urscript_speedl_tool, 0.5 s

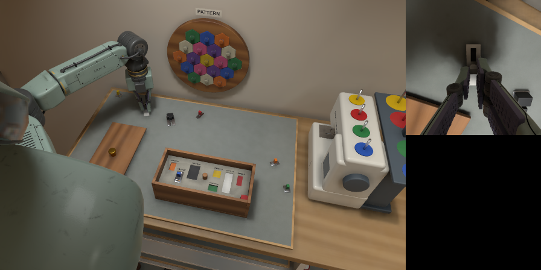R -210 747 788, 0 100 1, 98 0 19, 9. Base. Camera 788, 0 76 65, 100 0 0

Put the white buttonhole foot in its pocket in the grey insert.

speedl(in_tool([-0.072, 0.038, -0.109, 0.01, 0.00, 0.07]), a=5)
rq_move(255)
set_base([0.000, 0.000, 0.000])
